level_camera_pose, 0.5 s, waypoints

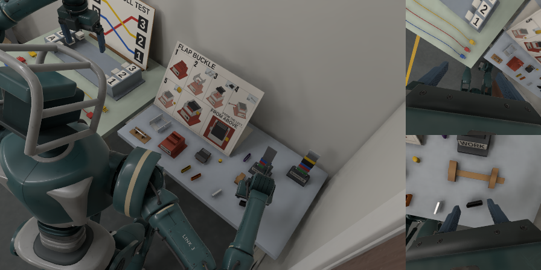R 263 944 444, 7 96 26, 96 0 -27, 62. L -324 649 834, 0 100 0, 96 0 -28, 110. Base. Camera 1011, 8 80 60, 99 -11 0
R566736361507596526596500473062 L419662458500600500596500472110 B500500500

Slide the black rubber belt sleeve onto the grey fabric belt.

R566746361
